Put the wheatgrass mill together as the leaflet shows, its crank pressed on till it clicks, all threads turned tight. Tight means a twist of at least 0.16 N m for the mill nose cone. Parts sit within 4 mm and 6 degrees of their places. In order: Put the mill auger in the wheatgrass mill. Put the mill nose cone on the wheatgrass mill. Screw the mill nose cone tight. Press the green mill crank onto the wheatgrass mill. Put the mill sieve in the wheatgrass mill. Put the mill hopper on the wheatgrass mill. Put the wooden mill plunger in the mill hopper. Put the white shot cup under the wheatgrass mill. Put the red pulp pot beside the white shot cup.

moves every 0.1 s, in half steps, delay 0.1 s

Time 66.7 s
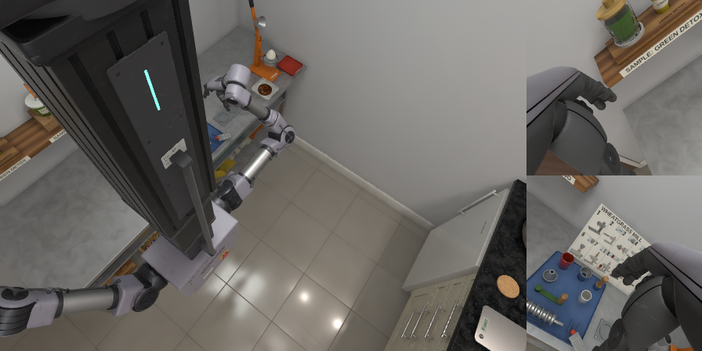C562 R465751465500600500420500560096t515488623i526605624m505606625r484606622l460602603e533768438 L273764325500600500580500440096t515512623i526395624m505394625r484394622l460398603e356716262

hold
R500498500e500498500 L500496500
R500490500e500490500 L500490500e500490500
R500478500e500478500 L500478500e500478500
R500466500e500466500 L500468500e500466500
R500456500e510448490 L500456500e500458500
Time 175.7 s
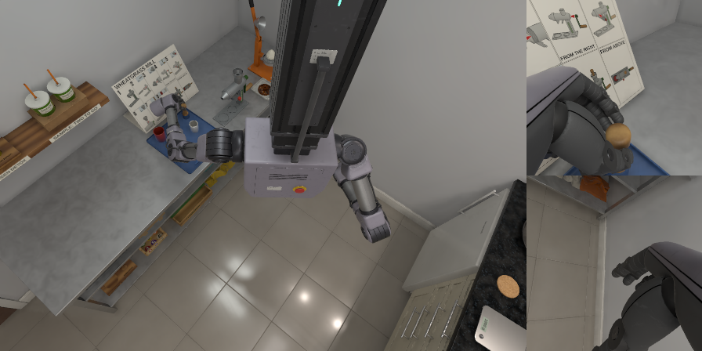C562 R627854437536592486473525593096t515488623i526605624m505606625r484606622l460602603e625782344 L408841532552582523540500408026t515475625i522434625m505433625r489460566l473463559e426789426

Lt500498500i500505500m500502500
Lt500495499i500502499m500502499
Lt501484495i500506497m500506497r500500498l500499498
Lt502473491i499511496m500511495r500500497l500500497
L500498500t503472490i499514496m500513495r500500497
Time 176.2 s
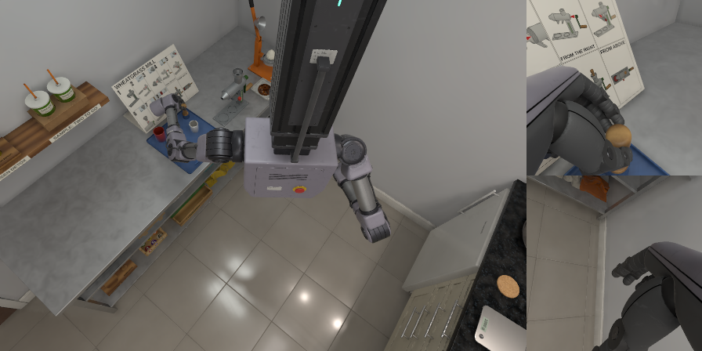C562 R627854437536592486473525593096t515488623i526605624m505606625r484606622l460602603e625782344 L408841532552582523540500408023t515473624i522435625m505435625r489460565l473462559e426789426

L500478500m500514495r500500497l500500498
L500452500r500500497l500500498
L505428503502502500500i499514495r500500497l500500498
L513420505500504500500r500499497l500500498
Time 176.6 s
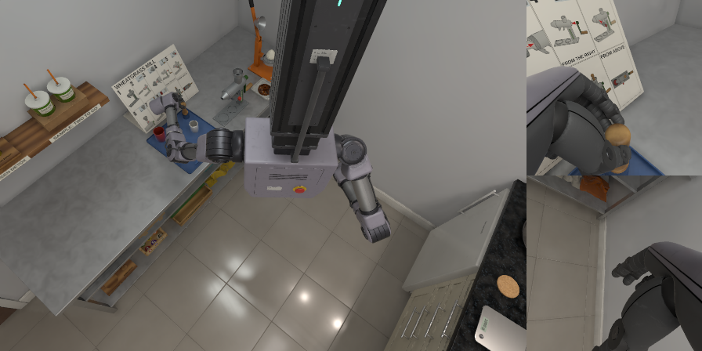C562 R626854437536592486473525593096t515488623i526605624m505606625r484606622l460602603e625782344 L408835532552582523540500408022t515472624i522436625m505435625r489460560l473462555e424788423

L536408516500510500500
L556400524500516498500r500499498l500499498
L571400531500520498500
L577404531500522500500m500513494r500499498l500499498
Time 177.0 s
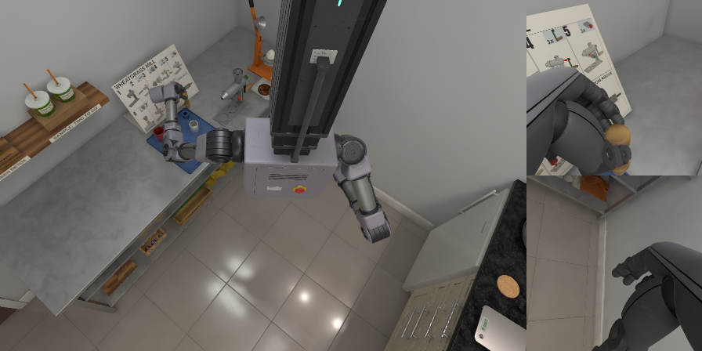C562 R627854437536592486473525593096t515488623i526605624m505606625r484606622l460602603e625782344 L416816535554582519532501405022t515472624i522436625m505435625r488459557l473462553e423786427

L581408533500524500500
L587412535500524500500
L588416537500524500500t504473490r500499500l500499499
L590420538500526500500
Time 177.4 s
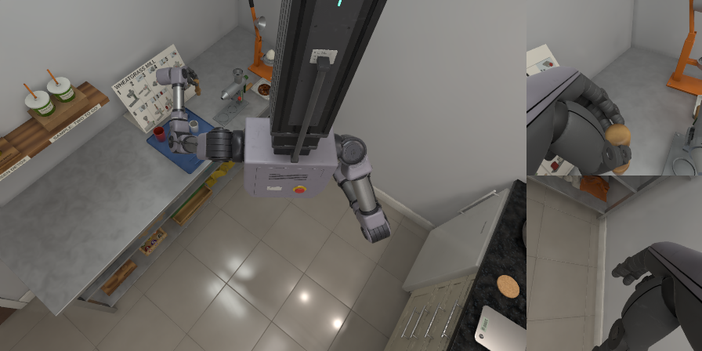C562 R626854437536592486473525593096t515488623i526605624m505606625r484606622l460602603e625782344 L433797542556582510516501401021t515472624i522436625m505435625r488458556l473461551e431784440

L594424538500526498500
L598428539500528498500
L603434542500528500500
L605442545500530500500
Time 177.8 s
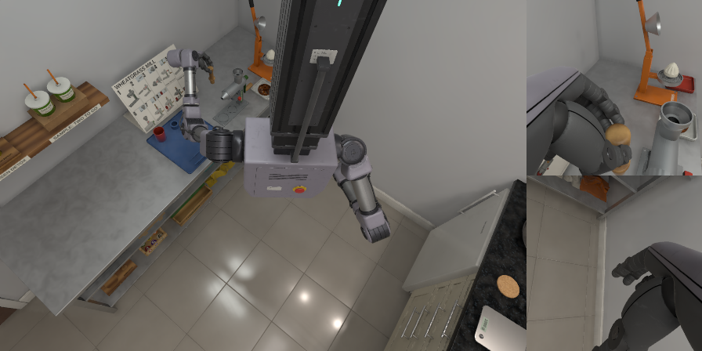C562 R627854436536592486473525593096t515488623i526605624m505606625r484606622l460602603e625782344 L453782549557582499497501400021t515472624i522436625m505435625r488457556l472460551e444777456

L611452546500530500500
L609464544500530500500
L591494536500524500500
L568522527500518500500
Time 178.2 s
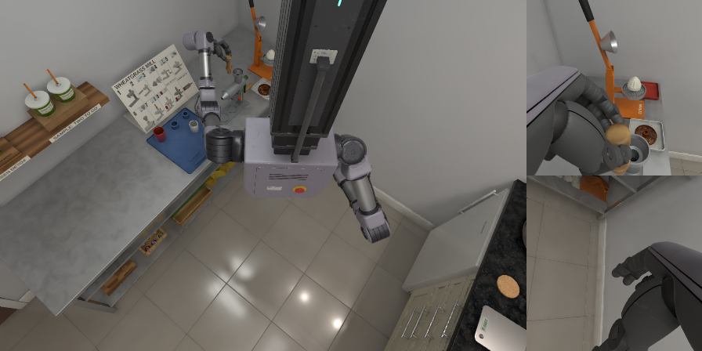C562 R627854437536592486473525593096t515488623i526605624m505606625r484606622l460602603e625782344 L472774557556582489479501402021t515472624i522436625m505435625r488457556l472460551e457768467

L536546514500510500500
L513548505
L500536500
L500516500
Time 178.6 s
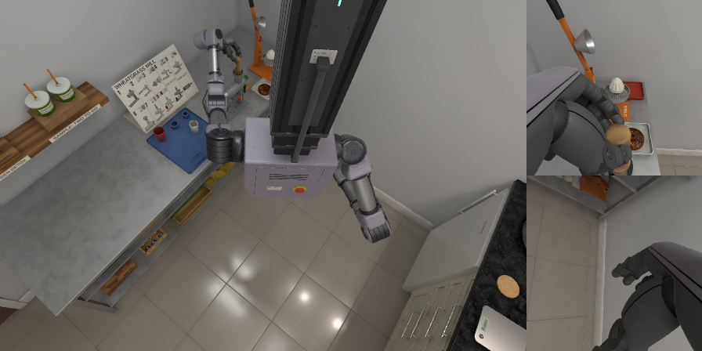C562 R627854437536592486473525593096t515488623i526605624m505606625r484606622l460602603e625782344 L481780560555582484470501405021t515472624i522436625m505435625r488457556l472460551e463765470

hold
hold
L498500500500500502500
L500500502501500504500
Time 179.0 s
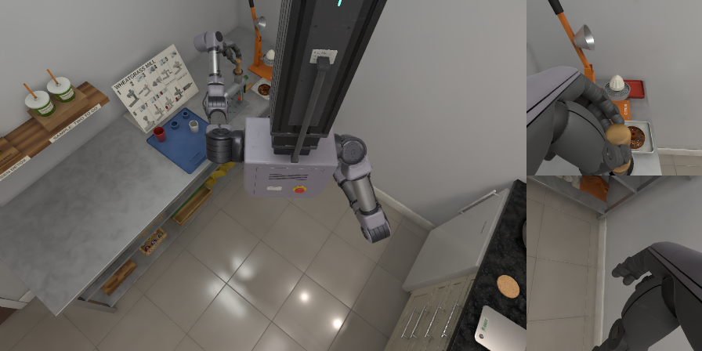C562 R627854436536592486473525593096t515488623i526605624m505606625r484606622l460602603e625782344 L481783560554582484470501404021t515472624i522436625m505435625r488457556l472460551e463766469

L499502506501498506500
L499506504501498504500
L500508502
L500510500
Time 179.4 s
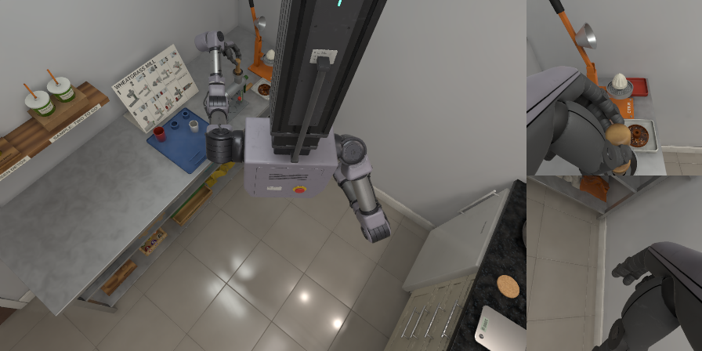C562 R627854437536592486473525593096t515488623i526605624m505606625r484606622l460602603e625782344 L481784561552584485471501404021t515472624i522436625m505435625r488457556l472460551e464766469

L500510500
L500512500
L498512500
L498514500
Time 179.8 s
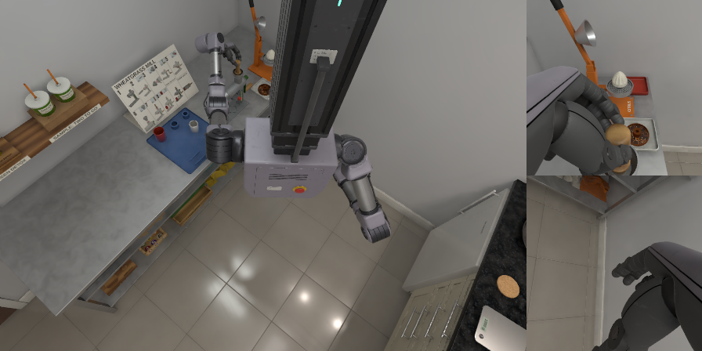C562 R627854436536592486473525593096t515488623i526605624m505606625r484606622l460602603e625782344 L481785561552584485471501404021t515472624i522436625m505435625r488457556l472460551e464766469

L500512500
L500512500
L500512500
L500512500
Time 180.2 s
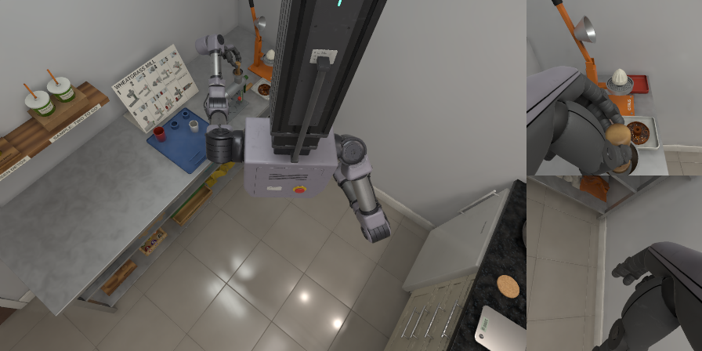C562 R627854437536592486473525593096t515488623i526605624m505606625r484606622l460602603e625782344 L481788561552584485471501404021t515472624i522436625m505435625r488457556l472460551e464767469

L500512500
L500512500
L500512500
L500508500
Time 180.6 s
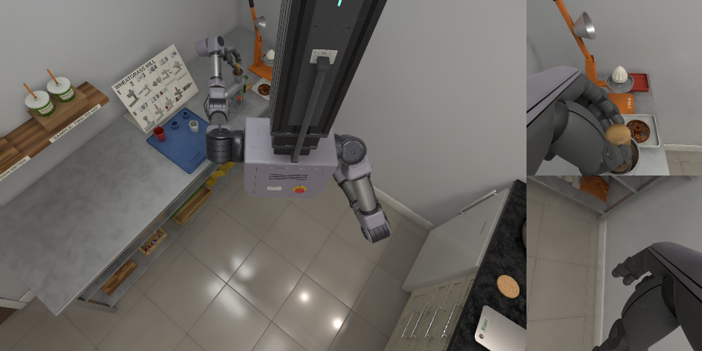C562 R627854436536592486473525593096t515488623i526605624m505606625r484606622l460602603e625782344 L481791561552584485471501404021t515472624i522436625m505435625r488457556l472460551e464768468

L500504500
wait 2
Lt502479494i499511497m500510496
Lt501493498i500504499m500503499
Lt500501500i500499500m500499500
hold
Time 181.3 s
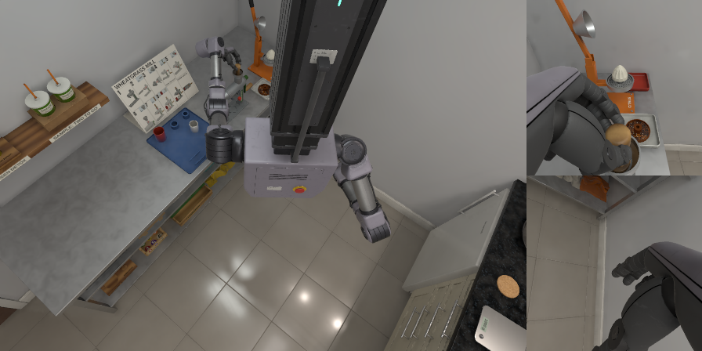C562 R626854437536592486473525593096t515488623i526605624m505606625r484606622l460602603e625782344 L481791561552584485471501404023t515473624i522435625m505435625r488457556l472460551e464768468

Li500499500m500499500
Lt500500499i500499500
Lt500502500i500497500m500497500
Lt500506500i501494500m500493500r500501503l500501502
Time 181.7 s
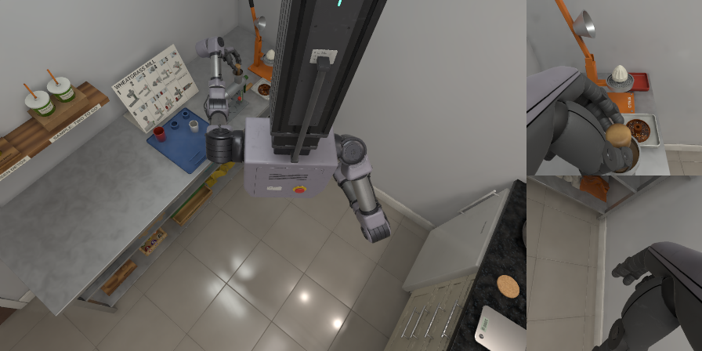C562 R627854437536592486473525593096t515488623i526605624m505606625r484606622l460602603e625782344 L481791561552584485471501404026t515475624i522433625m505433625r488457556l472460551e464768468

Lt500509500i501491500m500490500r500501505l500501504
Lt500510500i501490500m500490500r500501505l500501505
Lt500510500i501489500m500490500r500501505l500501505
Lt500509500i501491500m500492500r500501504l500501504
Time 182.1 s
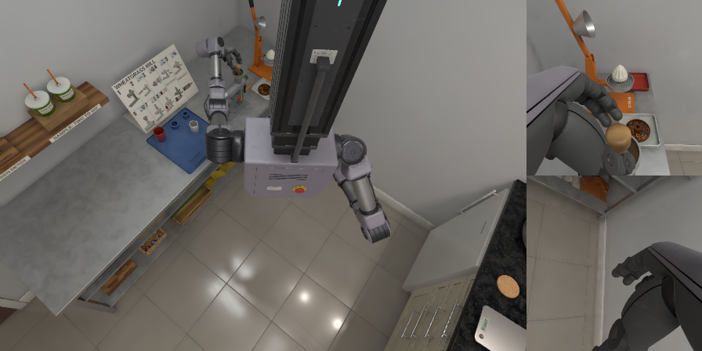C562 R627854437536592486473525593096t515488623i526605624m505606625r484606622l460602603e625782344 L481792561552584485471501404045t515483624i523424625m505423625r488458561l473461555e464768468

Lr500501504l500501503
Lr500501502
hold
hold
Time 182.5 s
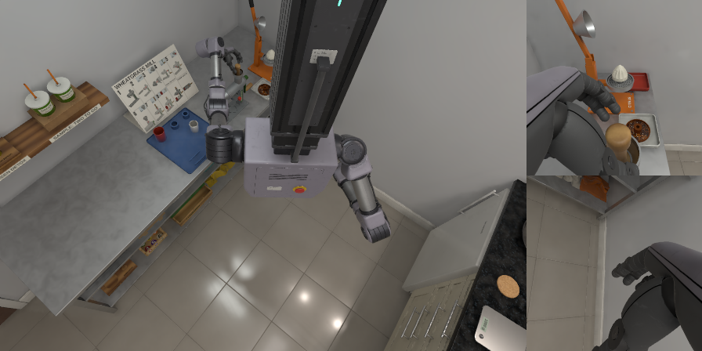C562 R627854437536592486473525593096t515488623i526605624m505606625r484606622l460602603e625782344 L481792561552584485471501404062t515492624i524415625m505415625r489460566l473463559e464768468

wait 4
L498494502
L491470502
L480450500500498500500
L448470475502488492500
L420514442501478484500
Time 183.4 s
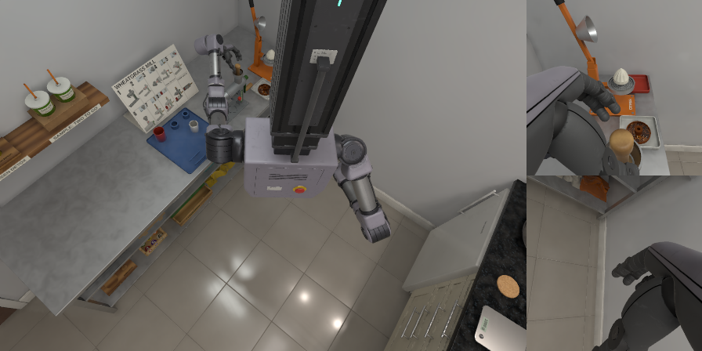C562 R627854437536592486473525593096t515488623i526605624m505606625r484606622l460602603e625782344 L479786561552584485472501404062t515492624i524415625m505415625r489460566l473463559e463766469

L407554419500474482500
L409564417500474480500
L411574420501474478500
L411578420500474480500
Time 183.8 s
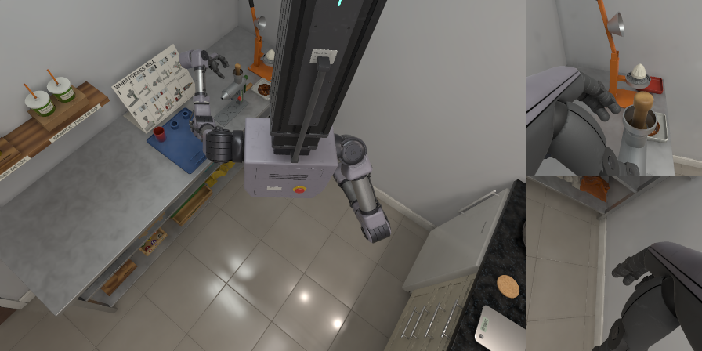C562 R627854437536592486473525593096t515488623i526605624m505606625r484606622l460602603e625782344 L463793548563578496489504401062t515492624i524415625m505415625r489460566l473463559e446783451

L413582420500472480500
L414584423500472480500
L419586428500474480500
L419588428500476482500
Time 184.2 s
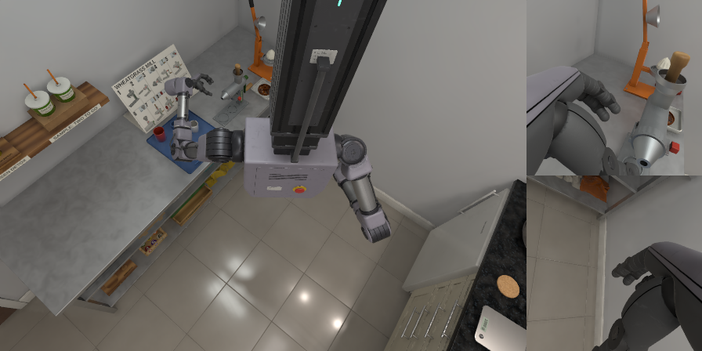C562 R627854436536592486473525593096t515488623i526605624m505606625r484606622l460602603e625782344 L443811531574567511511504401062t515492624i524415625m505415625r489460566l473463559e424790419

L421590428502476482500
L421592428502476482500
L424592433499476484500
L431588438499478485500
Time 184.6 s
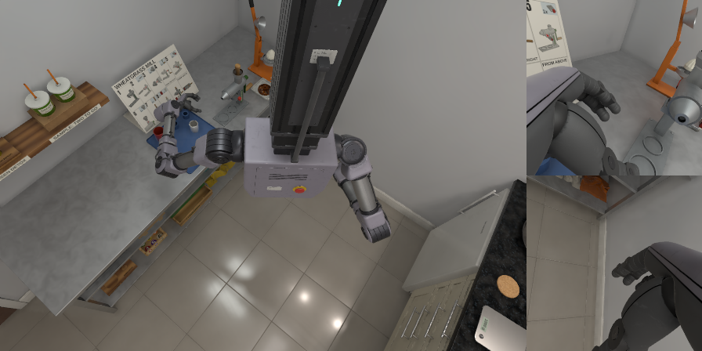C562 R627854436536592486473525593096t515488623i526605624m505606625r484606622l460602603e625782344 L427829517579557524528503404062t515492624i524415625m505415625r489460566l473463559e415786403

L447572452501482488500
L460556465502488490500
L481528484501494496500
L493510494
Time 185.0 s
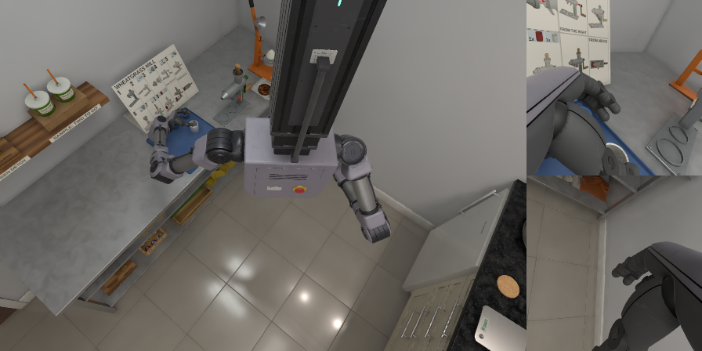C562 R627854436536592486473525593096t515488623i526605624m505606625r484606622l460602603e625782344 L417842508580550534539501408062t515492624i524415625m505415625r489460566l473463559e414786400

hold
hold
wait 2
L502500500
hold
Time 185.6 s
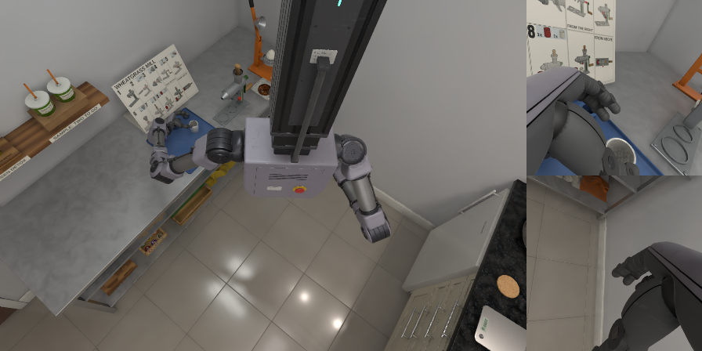C562 R626854437536592486473525593096t515488623i526605624m505606625r484606622l460602603e625782344 L417842508579551534539500408062t515492624i524415625m505415625r489460566l473463559e414786400

L502500500
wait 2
L507518504500500498500
L513534505
L519546506
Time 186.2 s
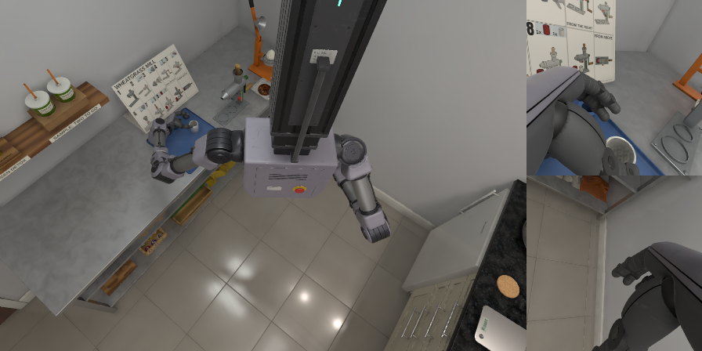C562 R626854437536592486473525593096t515488623i526605624m505606625r484606622l460602603e625782344 L418846509580550534539500408062t515492624i524415625m505415625r489460566l473463559e416788402

L519548506
L517544508498500500500
L515534507
L507518504
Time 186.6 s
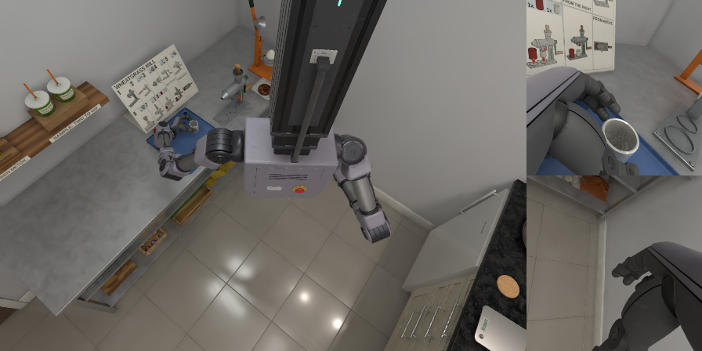C562 R627854437536592486473525593096t515488623i526605624m505606625r484606622l460602603e625782344 L422854510580549534539499408062t515492624i524415625m505415625r489460566l473463559e422792407

hold
L498502498
hold
hold
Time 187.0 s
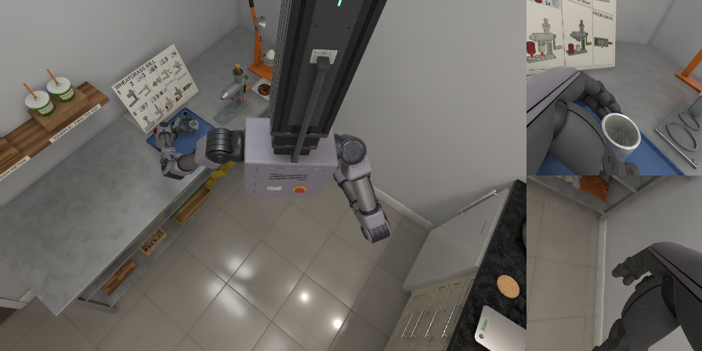C562 R627854437536592486473525593096t515488623i526605624m505606625r484606622l460602603e625782344 L422855510580550534539499408062t515492624i524415625m505415625r489460566l473463559e422792407

hold
hold
hold
L498500500
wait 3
Lt500495500i500503500m500503500
Lt500494500i500505500m500505500
Lt500494500m500505500
Lt500495500i500505500m500505500
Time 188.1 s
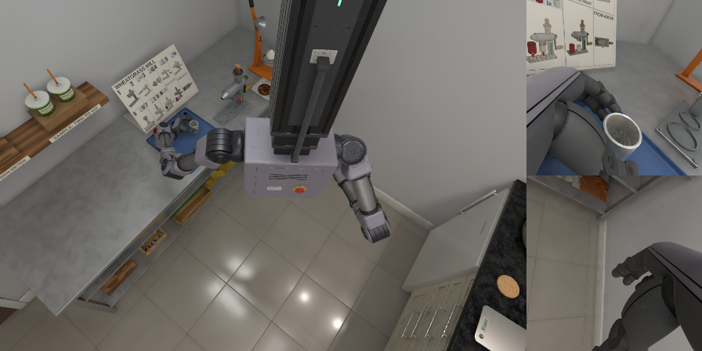C562 R627854437536592486473525593096t515488623i526605624m505606625r484606622l460602603e625782344 L422855510580550534539499408054t515487624i524419625m505419625r489460566l473463559e422792408

Lt500496500i500505500m500505500
Lt500496500i500505500m500505500
Lt500496500i500505500m500505500
Lt500498500i500501500m500501500
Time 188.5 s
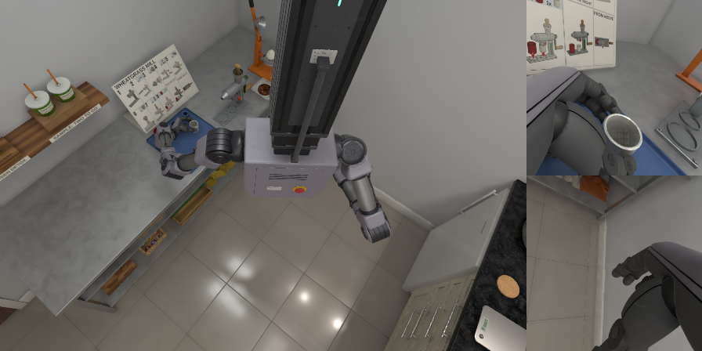C562 R626854437536592486473525593096t515488623i526605624m505606625r484606622l460602603e625782344 L422855510580550534539499408045t515484624i523423625m505424625r489460566l473463559e422792408

Lt500491499i500503499m500503499r500500499l500500499
Lt501484498i500506499m500506498r500500497l500500497
L500486500t501483497i499508499m500508498
L500460500t501482497i499510499m500509498r500500497l500500498
L519450514m500510498r500500497l500500498
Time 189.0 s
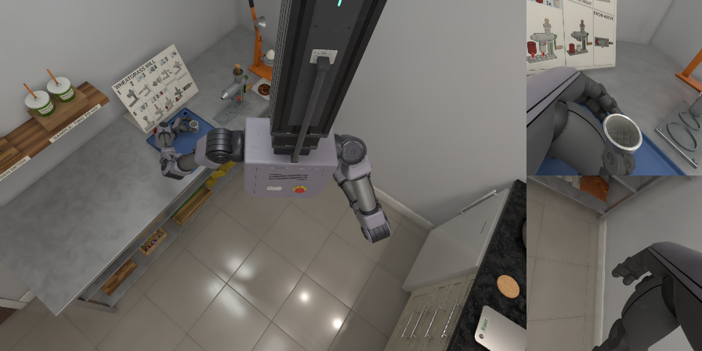C562 R627854437536592486473525593096t515488623i526605624m505606625r484606622l460602603e625782344 L422855510580550534539499408042t515482624i523425625m505425625r489460563l473463557e422792407

L555464540l500500498
L589490564r500500497l500500498
L605504573
L603508575t502482496r500499497l500499498
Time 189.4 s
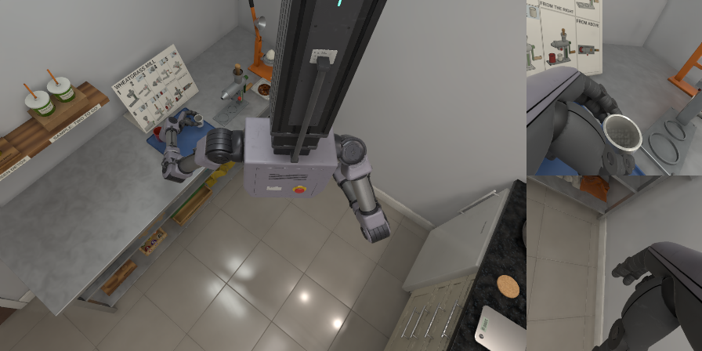C562 R626854436536592486473525593096t515488623i526605624m505606625r484606622l460602603e625782344 L432848517580550533539499408042t515482624i523425626m505425626r489460560l473463554e425795406

L603510575
L601510575
L593510571r500499499l500499499
L584508567
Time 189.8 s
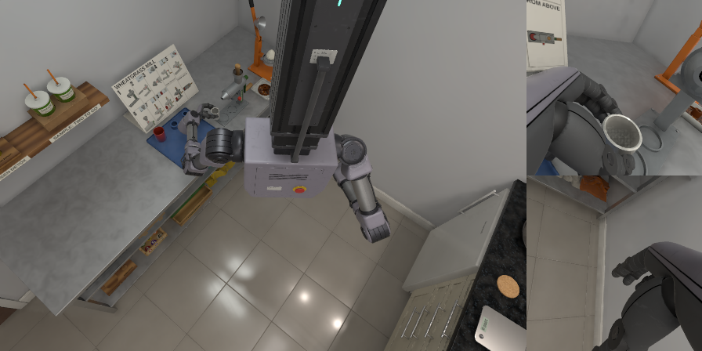C562 R627854437536592486473525593096t515488623i526605624m505606625r484606622l460602603e625782344 L453850532580549533539499408041t515482624i523425626m505425626r488459557l473462552e443801418

L574504565
L562504556r500499499l500499499
L549504547
L536502532
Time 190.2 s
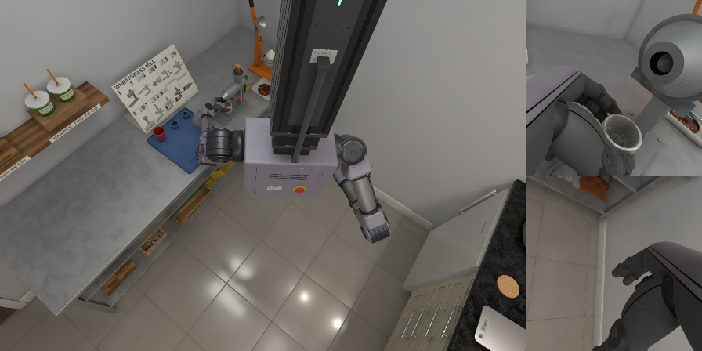C562 R627854437536592486473525593096t515488623i526605624m505606625r484606622l460602603e625782344 L468851545580549533539499408041t515482624i523425626m505425626r488458556l472461551e456800431

hold
hold
L498500500
hold
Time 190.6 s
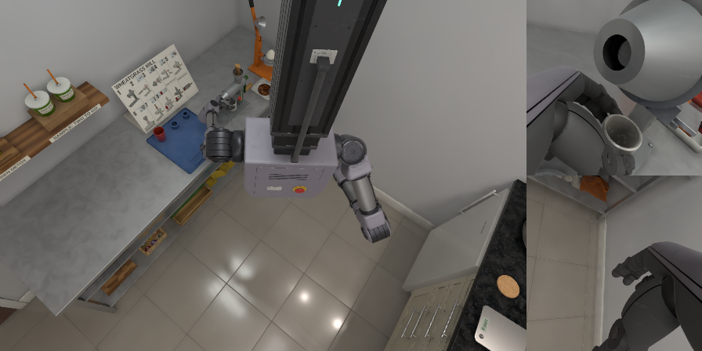C562 R626854436536592486473525593096t515488623i526605624m505606625r484606622l460602603e625782344 L473851549580550533539499408041t515482624i523425626m505425626r488457555l472460551e459799436

L500500502500498502500
L497504503497498503500
L497506503
L497506503
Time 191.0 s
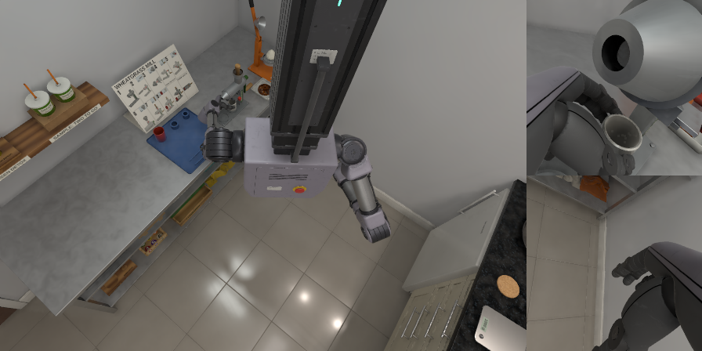C562 R627854436536592486473525593096t515488623i526605624m505606625r484606622l460602603e625782344 L473852550579551534540499408041t515482624i523425626m505425626r488457555l472460551e460798437

L498508500
L500512500t503482496
L500510500
hold
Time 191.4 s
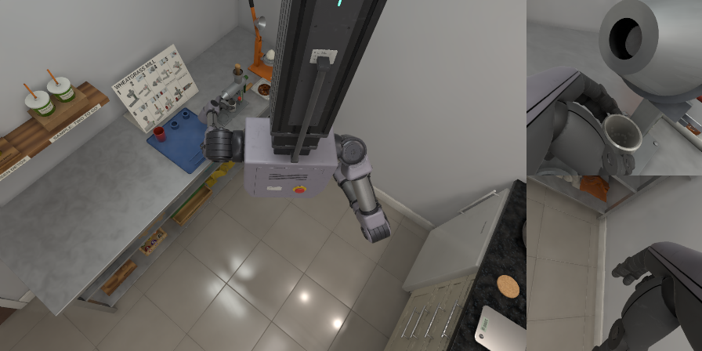C562 R627854436536592486473525593096t515488623i526605624m505606625r484606622l460602603e625782344 L472854550579551533540499408041t515482624i523425626m505425626r488457555l472460551e460798438

L500502500
hold
hold
Lt501489498i500505499m500505498
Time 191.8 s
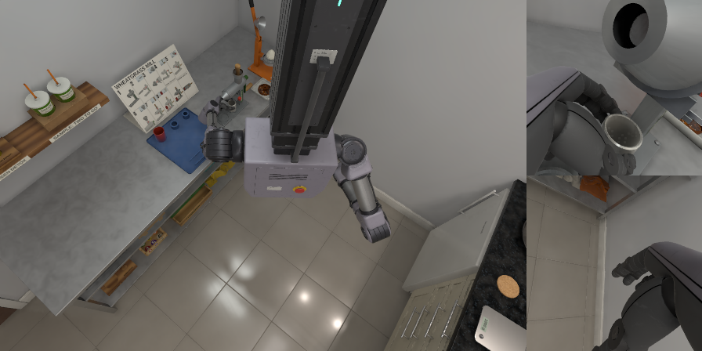C562 R627854437536592486473525593096t515488623i526605624m505606625r484606622l460602603e625782344 L472854550579551534540499408041t516482624i523425626m505426626r488457555l472460551e460797438

Lt500498500i500501500m500501500
Lt500501500i500499500m500499500
hold
Li500499500m500499500
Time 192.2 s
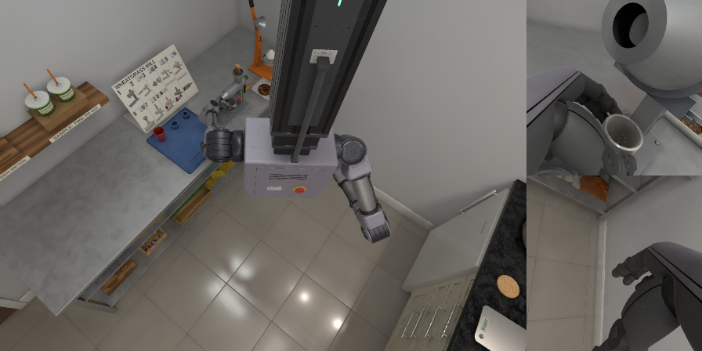C562 R626854437536592486473525593096t515488623i526605624m505606625r484606622l460602603e625782344 L472854550579551534540499408045t516484624i523424626m505424626r488457555l472460551e460797438

Lt500501500i500499500m500499500
Lt500503500i500496500m500496500
Lt500508500i501492500m500492500r500502504l500501503
Lt500509500i501490500m500490500r500503506l500501504
Lt499510500i501490500m500490500r500503507l500501505
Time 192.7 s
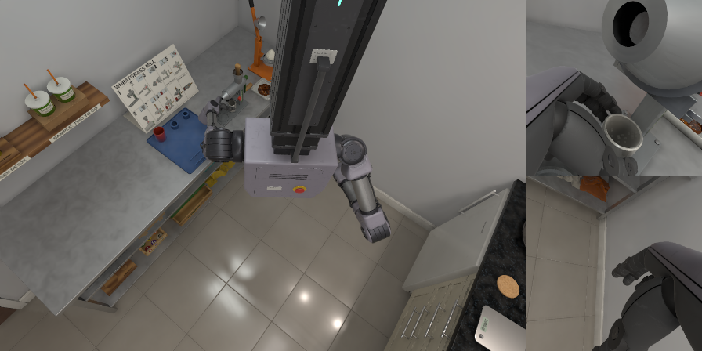C562 R626854437536592486473525593096t515488623i526605624m505606625r484606622l460602603e625782344 L472854550579551534540499408057t516490624i524418626m505418626r488459558l472461553e460797438

Lt499506500r500501506l500501505
Ll500501504
Lr500499502
Lr500500501
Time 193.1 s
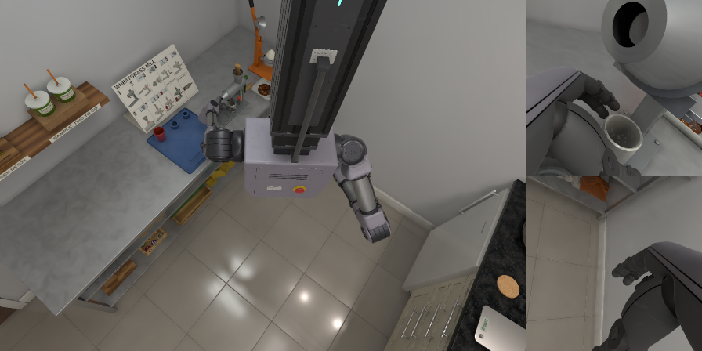C562 R627854437536592486473525593096t515488623i526605624m505606625r484606622l460602603e625782344 L472854550579551534540499408072t515497624i524410626m505410626r489460565l473462559e460797438

Lr500500501l500500501
hold
L498500500
hold
L491498496
L470494486
L446488466
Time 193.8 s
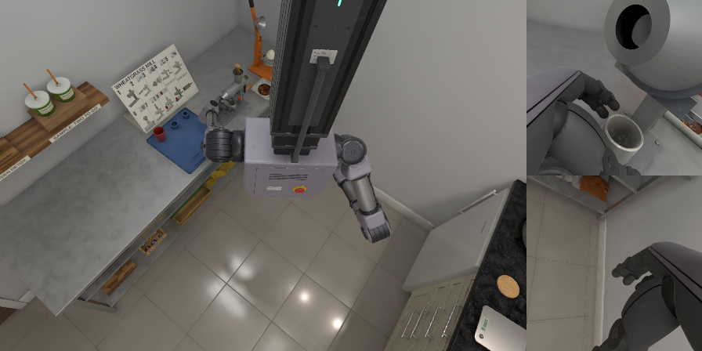C562 R627854437536592486473525593096t515488623i526605624m505606625r484606622l460602603e625782344 L471854549579551534540499408073t515497624i524410626m505410626r489460566l473462560e458798437

L433480441500500502500
L426476425500500502500
L416478425499500506500
L400478430496500507500
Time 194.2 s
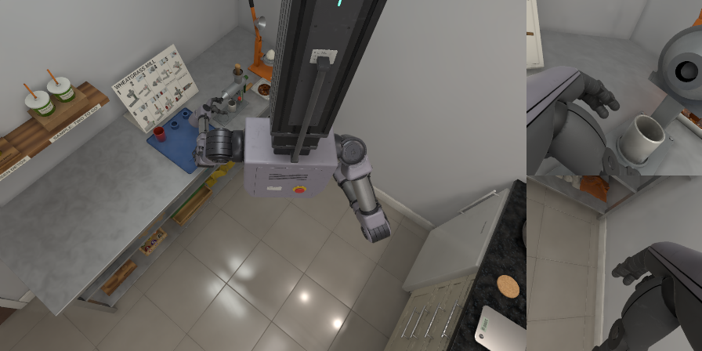C562 R627854436536592486473525593096t515488623i526605624m505606625r484606622l460602603e625782344 L457850537578553534540499408073t515497624i524410626m505410626r489460566l473462560e447802421

L391480436496500509500
L387482437496502511500
L390484440496502511500
L390484440496500511500
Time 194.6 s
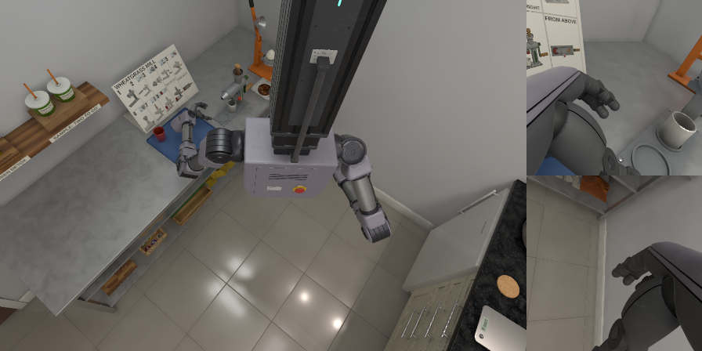C562 R627854436536592486473525593096t515488623i526605624m505606625r484606622l460602603e625782344 L435846524574560532540500408073t515497624i524410626m505410626r489460566l473462560e429797409

L389484438496500511500
L392484440496500511500
L390484442496502511500
L392484440496502511500
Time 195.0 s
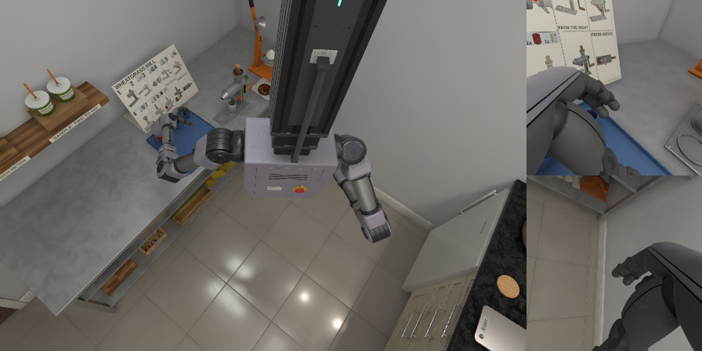C562 R626854436536592486473525593096t515488623i526605624m505606625r484606622l460602603e625782344 L412843512568567530540500408073t515497624i524410626m505410626r489460566l473462560e414785401

L388482439496500511500
L390484440496500511500
L394486443494500511500
L406486449496500509500
